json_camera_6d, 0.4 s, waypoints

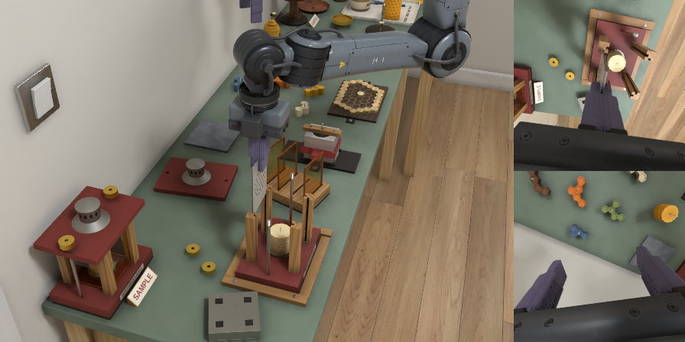R -17 -420 1560, 0 80 60, 29 58 -76, 94. L 4 -17 1077, 0 80 60, 94 20 -27, 2. Base. Camera 869, 0 -80 -60
{"right": {"position": [-0.017, -0.420, 1.560], "rotation": [0.956, -0.181, 0.231, 0.293, 0.576, -0.763], "gripper": 0.094}, "left": {"position": [0.004, -0.017, 1.077], "rotation": [0.334, -0.566, 0.754, 0.943, 0.196, -0.270], "gripper": 0.002}, "base": [0.000, 0.000, 0.000]}

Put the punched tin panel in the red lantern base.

{"right": {"position": [-0.017, -0.420, 1.560], "rotation": [0.956, -0.180, 0.231, 0.293, 0.576, -0.763], "gripper": 0.094}, "left": {"position": [0.004, 0.021, 1.106], "rotation": [0.334, -0.566, 0.754, 0.943, 0.196, -0.270], "gripper": 0.000}, "base": [0.000, 0.000, 0.000]}
